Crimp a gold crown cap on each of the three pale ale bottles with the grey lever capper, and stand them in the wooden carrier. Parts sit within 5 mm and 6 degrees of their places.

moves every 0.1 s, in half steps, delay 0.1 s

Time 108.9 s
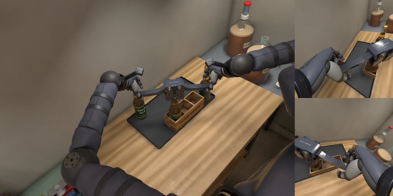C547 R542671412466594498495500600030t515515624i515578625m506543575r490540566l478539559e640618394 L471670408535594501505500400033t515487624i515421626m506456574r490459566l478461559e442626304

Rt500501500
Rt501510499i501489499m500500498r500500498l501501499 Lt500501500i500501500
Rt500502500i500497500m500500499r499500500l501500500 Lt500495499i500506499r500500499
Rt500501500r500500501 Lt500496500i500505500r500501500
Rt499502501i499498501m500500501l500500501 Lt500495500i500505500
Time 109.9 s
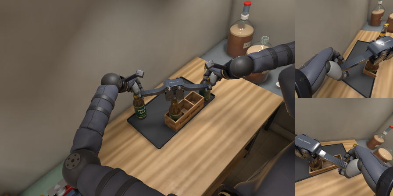C547 R542672412466594498495500600013t515526625i515566626m506543574r490540566l479539560e640619394 L471672409535594501505500400016t515476624i515434625m506456574r490460566l478461559e442627304

Rt500505500i501494500 Lt500496500i500505500
Rt500500499i501496500 Lt500496500i500501500
Rt501512497i502487496m500500499r500500499l500500499 Lt500496500
Rt502525491i504476490m500500497r500500497l500500497 Lt501489497i502513496m500500499r500500499
Rt504534486i506469484l501500497 Lt502478492i504526490m500500497r500500497l501500497
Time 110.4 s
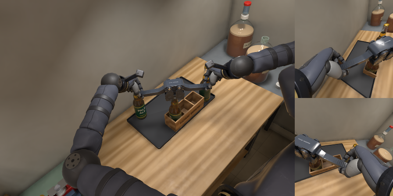C547 R542672412466594498495500600009t515528624i516561626m506543574r490540566l479539559e640619394 L471672409535594501505500400010t515472625i515436626m506456574r490460566l478461559e442627304

R500496497m500500497r500500497 L502496499t503469486i506534483
R502476499t503534485i505469484m500500497r500500497l501501498 L499476498i506532484m500500497r500500497
R504454499m500500497r500500497l501500498 L496454498t503468487i506532484m500500497r500500497l501500498
R500440497t504534486m500500497r500500497l500500498 L502438499i506532484m500500497l501499498
R495432496m500500497r500500497l500500498e494468505 L506430498m500500497r500500497l500500498
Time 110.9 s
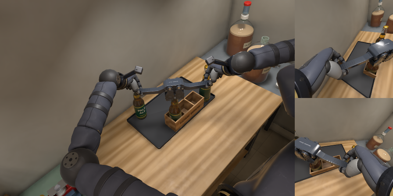C547 R543666412466594498495501600007t515530624i516561625m507543569r490540561l479540555e641617394 L471666409535594501505499400008t515470624i516439625m506456569r490460562l479461555e442625304

R485424496e483462507 L519428499m500500497r500500497l500500498e501482502
R472422498m500500497r500501497l500501498e471464511 L527426500e500458507
R464428499e464468511 L534430503m500500497r500499497l500499498
R467432499e463470510 L533430501
R477430499t505534485m500501498r499501499l500501499e472470506 L527432500
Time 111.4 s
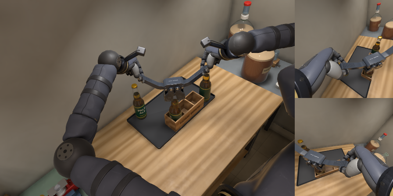C547 R536647411467594498496500600007t515530624i516561625m507544565r491541557l479540552e635608396 L476647409534594502505500400008t515471624i515439625m506456565r490460558l479460552e442615306

R489428498e486466501 L514428499t504468486m500499498r500499499l500499499
R496436498 L506432498
R499446498m500501499r500502499 L503444498
R499466498 L502466499r499499499
L500486500
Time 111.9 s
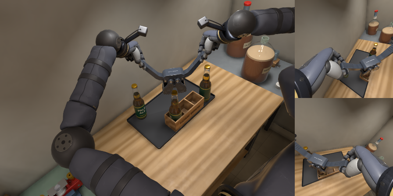C547 R534631411466594498495500600008t515530624i516561625m507545563r490543556l478541551e631601397 L479631409534594502505500400008t515470624i515439625m506455563r490459557l478459551e444607308

R500496500
hold
hold
hold
R488508497501496502500 L471506487502496499500
R474516494501492502500 L441516474502492499500
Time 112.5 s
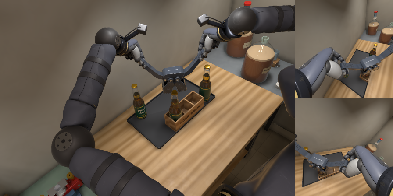C547 R534630411466594498495500600008t515530624i516561625m507545562r490543556l478541551e631600397 L479630409534594501505500400008t515470624i515439625m506455563r489458556l478459551e444606309

R461522491500490500500 L423522465499490498500
R456524490500488500500 L417526461499488498500
R460532492500488500500 L422530460500488500500e471514447
R466538490501488502500 L432538461500490500500e474514447
R478552486501492502500 L448550459500492500500
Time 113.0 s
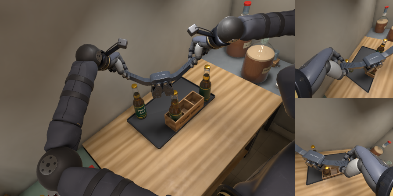C547 R524637409467594495486500599008t516530624i517561625m507545562r490543556l478541551e624603399 L461637400535594505515500401008t515470624i516439625m506455563r489458556l478459551e437611296

R489564481500494500500 L462564461500494500500
R505570476500498500500e506526501 L483572466
R523572474500502500500 L503572473
R540570473500506500500 L520570480498504501500e496524481
R550568474500508500500 L532564486500506503500e500522493
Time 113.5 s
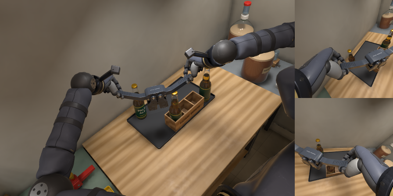C547 R521654404466594494481500598008t517530624i517561625m507545562r490543556l478541551e622610399 L454654391535593507519500402008t516470624i516439625m506455563r489458556l478459551e433619285

R553566474499508498500 L537562490501508502500e501524494
R553564474499508498500 L539562492500508500500e503524500
R551562475500510497500 L539562492498506501500e504524502
R553562474500510497500 L540562491500506503500e504522502
R554562473500510500500 L541560492501508502500
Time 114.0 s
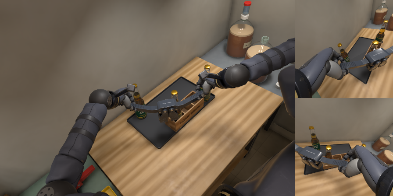C547 R533671397466594496488500599008t517530624i517561625m507545562r490543556l478541551e630619398 L465671388535593504512499401008t516470624i516439625m506455563r489458556l478459551e433625284

R554564473500510500500 L541562492501508502500
R554564473500508497500 L542562494500508500500
R553564474500508497500 L541562492500508500500
R553562474499510498500 L541562492501508502500
R553562471499510498500e527526483 L541562492501506502500
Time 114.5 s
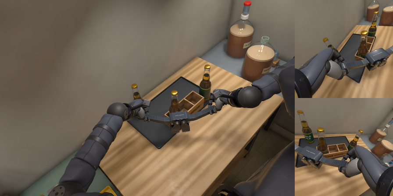C547 R546688390465594498495500600008t517530624i517561625m507545562r490543556l478541551e638629394 L477688387536593501504500400008t516470624i516439625m506455563r489458556l478459551e435633286

R553564471500510497500t504534485e523526484 L542560494500506503500
R553564474500510497500e523530481 L542562494500508503500
R553564474499508498500e522528479 L541562495500508500500
R548562475499508498500 L537560493500506500500e516528515
R536554481 L524554495501504502500e514522512
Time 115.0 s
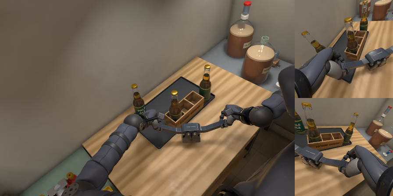C547 R558705383465594500502500600008t517530624i517561625m507545562r490543556l478541551e644637389 L489705385536593499497500400008t516470624i516439625m506455563r489458556l478459551e439642289

R525548490502504499500 L509546499501502502500
R516540495 L500540500
R510536497499502498500 L499536498
R507534500 L500534500
R504534499 L500534500
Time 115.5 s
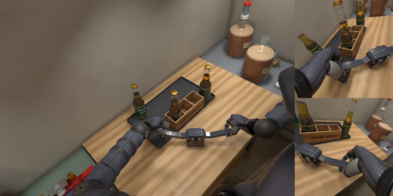C547 R563717380465594502505500600008t516530624i517561625m507545562r490543556l478541551e646642386 L492717384535594499495500400008t515470624i516439625m506455563r489458556l478459551e442647291

R502532499 L500532500
R500532500 L503532500
R498530501e484512502 L503534500
R497528500 L503530500
R498518501 L503518500
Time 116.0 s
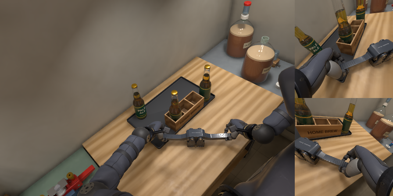C547 R564726380465594502506500600008t516530624i517561625m507545562r490543556l478541551e644646386 L492726384535594498495500400008t515470624i516439625m506455563r489458556l478459551e445651292

hold
hold
hold
R500500500500500497500t503518495i502483494 Lt502483495i503517494
R500498500t499500500i500499500 Lt500501500i500501500
Rt500499500i500501500 Lt500501500i500499500
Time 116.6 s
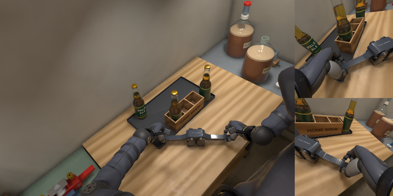C547 R564729380466594502505500600008t516529624i517561625m507545562r490543556l478541551e643647386 L493728384535594498495500400009t515471624i516439625m506455563r489458556l478459551e446652293

Rt500498500i500503500 Lt500502500i499497500
Rt500497499i500503499 Lt500502500i500497500
R498496501t500494500i500508500m500499503r500499502l500499502 L500494500t500507500i500492500m500500502r500501502l500501501
R496478505t499491500i499511500m500499506r500496503l500499504 L500478500t500509500i500489500m500503504r501503503l500501504
R494462512t499493500r500499505l500499503 L499462498t500507500m500502507r500501506l500501503
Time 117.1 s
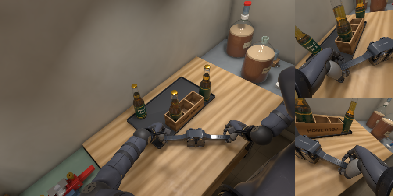C547 R564728380466594502505500600018t516523624i517568625m507545564r490542557l478541552e642647386 L493727384535594498495500400019t515477624i516432626m506455564r490459557l478459552e446652293

R484460529m500500506r500499503l501499505 L500456500t500503500m500501507r500500504l501501505
R474466546t500499500i499501500m500500505r500500502l501499504e492472516 L500460500m500500506r500501503e487476499
R474478546m500499505r500501504l501499504e486478515 L500476500m500499504r500500502l500500503
R479488535r500501504l500500502e490486510 Lm500499503r500500502l500500502
R489494518t500501500 L500500500r500500502
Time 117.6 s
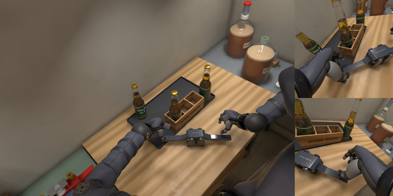C547 R558719389466594502505500600026t515518624i515575625m507544573r490541563l479539559e642641389 L493719384535594498495500400026t515482624i515425626m506457573r490460563l478460558e443647292

Rr500499502 Lr500500502
Lr500500502l501500501
hold
hold
Lt500503501i500495501m499500504
Lt500512502i502486502m499496522
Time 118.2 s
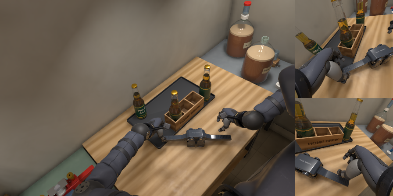C547 R557719391466594502505500600025t515518624i515575625m507543574r490540566l478539559e641641389 L493719384535594498495500400027t515482624i515425626m506456574r490460566l479460559e443647292

Lt500522501i505476500m498474543
Lt500524498i506479498m500449544
Lt500518497i506484497m501448526
Lm502463507
Lm501482500
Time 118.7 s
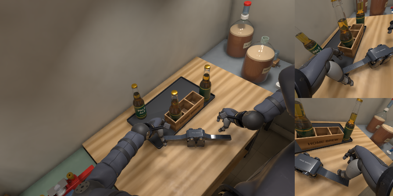C547 R557719391466594502505500600025t515518624i515575625m507543574r490540566l478539559e641641389 L493719384535594498495500400094t515510624i522396625m506405626r490460566l479460559e443647292

hold
hold
Rt500497501i501505501m499500505
Rt500488502i503514502m499502521
Rt500477500i506524500m498522542
Rt500475498i506523498m500555544
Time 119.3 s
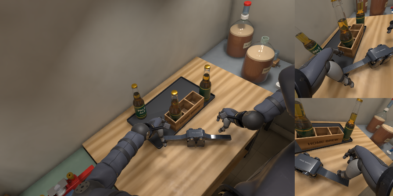C547 R557719391466594502505500600032t515514626i516581627m506543582r490540566l478539559e641641389 L493719384535594498495500400096t515512623i523394624m506394625r490460566l479460559e443647292

Rt500481497i506515497m501553528
Ri503507498m502536509
Rm501518500
hold
Rm500505499
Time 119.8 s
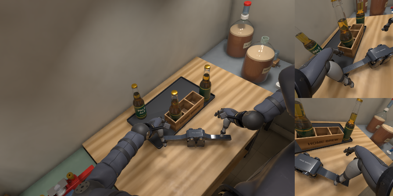C547 R557719391466594502505500600096t515488623i523605624m506602626r490540566l478539559e641641389 L493719384535594498495500400096t515512623i523394624m506394625r490460566l479460559e443647292

hold
hold
R514482522500492497500t500506501i500491501m500494500 L500468500501496504500t500490501i500509501m500506500
R529462543498484494500t500512501i500485501m500488500 L500434500500492507500t500484501i500515501m500512500
R540446558499480491500t500514501i500486501m500488500 L498410504500488510500t500486501i500514501m500512500
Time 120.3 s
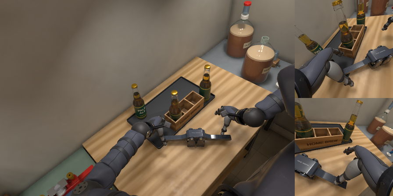C547 R559716394468595501501500600095t515491624i523599625m506603625r490540566l478539559e643639389 L492714384533594499497500400093t515506624i523400625m506397625r490460566l479460559e442646291

R545440566500476490500t500513500i500489500m500489500 L495404511498486511500t500488500i500511500m500512500
R543438570502474489500t500513500i500489500m500488500 L488402521499486513500t500487500i500511500m500512500
R537438572502474489500t500512500i500490500m500488500 L480406530499486513500t500494500i500510500m500512500
R530436575503474490500t500506500i500496500m500490500e536450479 L472414543498486511500t500495500i500504500m500506500e500452534
R522434575503474490500t500504500i500497500m500495500e522456486 L464422553498484511500t500497500i500503500m500505500e507450544
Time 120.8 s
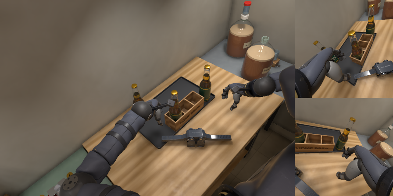C547 R570700412478597495479500598055t515512624i523580626m506583626r490540566l478539559e659622383 L488689389523597502510500401055t515488624i523419626m506417625r490460566l479460559e439637293

R514434577503472488500m500499500 L459434562498484511500m500501500
R505434578503472488500t500509499i500494499m500496499r500500498l501500499 L453442569498486511500t501489499i500507499m500506499r500499498l500500498
R492434577505472489500t500502500i500499500m500498500r500499500l501500500 L450454574498488511500t500498500i500502500m500502500r500499500l500501500
R484436576506472488500t500499500m500499500r500500501 L448460578498488511500t500502500i500499500r500500501
R475438575506472488500l500500501 L446464579498486511500r500500501
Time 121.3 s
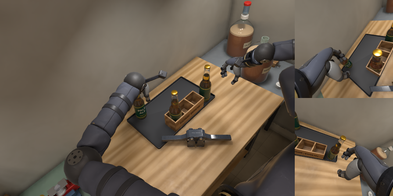C547 R572682433489599494455500589044t515518624i523577625m506578625r490540565l479539559e661613383 L476673408512599502523500403044t515481624i523424625m506422625r490459565l479461559e443626306

R470438574506474491500i500501500 L445466577498486511500e545468561
R466440572507476493500e448472530 L448482575498486511500t500501500e553472563
R467444566507476493500e444472531 L453498569498484511500
R472456553505480494500 L470522544498486511500
R480468537504486495500 L487538519499492508500
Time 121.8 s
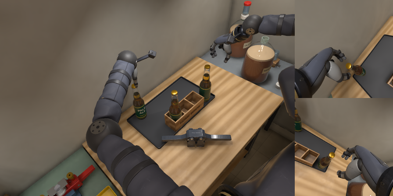C547 R564666453498600498435500576048t515515624i523578626m506578625r490540566l479539560e648606391 L462668427503600500536499407049t515485624i523421625m506421625r490460566l479461559e457620323

R489484518 L496530505499496506500
R496492505502498499500 L500512500
R500498500
hold
hold
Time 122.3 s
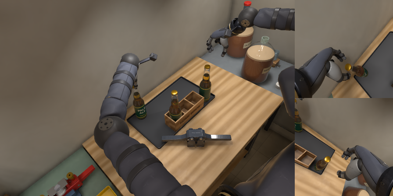C547 R562663457500600499432500573048t515515624i523578625m506578625r490540566l479539560e643604393 L461673428499600499539500408049t515485624i523421625m506421625r490460566l479461559e461622326

hold
L497522500502498499500
L496542498
L499548498
L500540500
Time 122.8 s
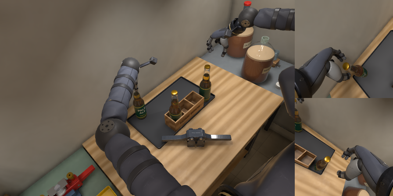C547 R562663457500600499432500573048t515515624i523578625m506578625r490540566l479539560e643605393 L460679428500600500540500408049t515485624i523421625m506421625r490460566l479461559e461624326

L500524500
hold
L500500500
hold
Lt500495500i500504500m500504500
Li500505500m500505500
Lt500495500i500505500m500505500
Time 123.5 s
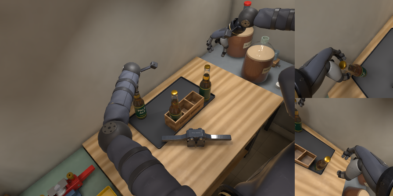C547 R562663457500600499432500573048t515515624i523578625m506578625r490540566l479539560e643605393 L460683428500600500540500408047t515484624i523422625m506422625r490460566l479461559e462627326

Lt500496500i500505500m500505500
Lt500496500i500505500m500505500
Lt500496500i500505500m500505500
Lt500496500i500505500m500505500
Lt500496500i500505500m500505500
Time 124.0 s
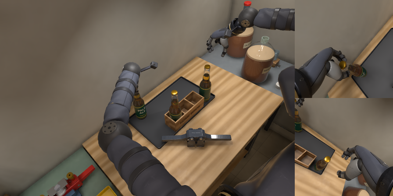C547 R562663457500600499432500573048t515515624i523578625m506578625r490540566l479539560e643605393 L460683428500600500540500408032t515477624i523431625m506431625r490460566l479461559e462627326

Lt500496500i500505500m500505500
Lt500495500i500505500m500505500
Lt500501500i500505500m500505500
Lt500501500i500500499m500505500
Lt501491498i500504499m500503499
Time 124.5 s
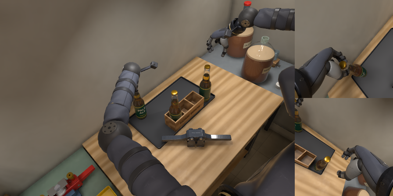C547 R562663457500600499432500573048t515515624i523578625m506578625r490540566l479539560e643605393 L460683428500600500540500408023t515474625i524436626m506438626r490460566l479461559e462627326

Lt502476493i499509497m500507496r500500498l500499498
Lt503467488i498515495m500511493r500500497l501500497
Lt502474492i498512496m500510495r500500497l501499497
R497498500 L500498500t502476492i498513496r500500497l501499497
R487494492 L502492499r500500497
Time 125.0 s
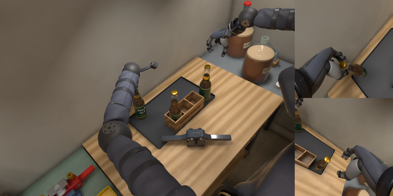C547 R562663457500600499432500573048t515515624i523578625m506578625r490540566l479539560e643605393 L460683428500600500540500408019t515472624i524437625m507439625r490460563l479461557e461627326

R478488486502500499500 L504484502r500500497l500500498
R475488483 L512470506t503474491m499511495r500500497l500500498
R479488485 L523456508502502499500t503471489i497515494m499513493l500500498
R489492491 L542446514502504499500t504468488i497517494m499515493r500499497l500499498
L559446519500504500500t504467486i496518493l500499498
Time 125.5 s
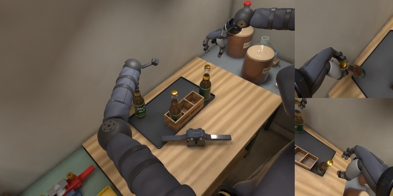C547 R556661454500600500432500573048t515515624i523578625m506578625r490540566l479539560e641603394 L463679430500600500539500408019t515472624i525437626m506439625r490460559l479460553e462625326

L570450525500506500500e536472526
L577454528500506500500m499515492r500499499l500499499e545470531
L580456526501506502500e548472532
L580458521501506502500
L578460512502508499500r499499499
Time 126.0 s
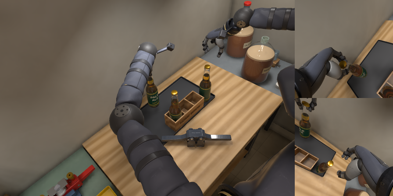C547 R556661454500600500432500573048t515515624i523578625m506578625r490540566l479539560e640603394 L481667437500600501534501406019t515471624i523437626m507439625r490458556l478458551e472618334

L578464502502508499500
L576470492500506500500
L573474482500506500500
L568480471500506500500
L562486463502506499500
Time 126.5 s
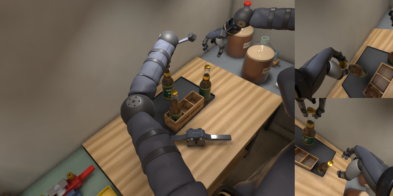C547 R556661454500600500432500573048t515515624i523578625m506578625r490540566l479539560e640603394 L502659437500600501528501404019t515471624i523437626m507439625r490458556l478458551e479615337

L553492457502506499500e480492492
L546494454500504500500e481492491
L539496459500504500500e485496493
L530498466e489498495
L520498476500502500500e493498497
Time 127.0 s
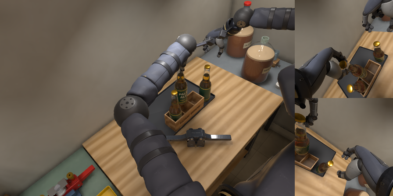C547 R556661454500600500432500573048t515515624i523578625m506578625r490540566l479539560e640603394 L516657427500600502524502403019t515471624i523437626m507439625r490458556l478458551e475614335

L511496485e497498500
L504496492e497500500
L502494496e500498500
Le500498500
hold
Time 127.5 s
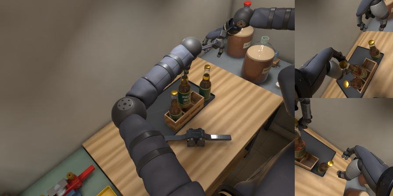C547 R556661454500600500432500573048t515515624i523578625m506578625r490540566l479539560e640603394 L520658423500600502523502403019t515471624i523437626m507439625r490458556l478458551e473614335

hold
hold
hold
R500496497
L500494497
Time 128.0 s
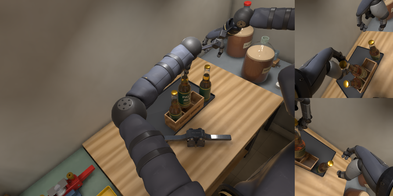C547 R556661454500600500432500573048t515515624i523578625m506578625r490540566l479539560e640603394 L520658423500600502523502403019t515471624i523437626m507439625r490458556l478458551e474614335

hold
hold
hold
L499500498
L499504498
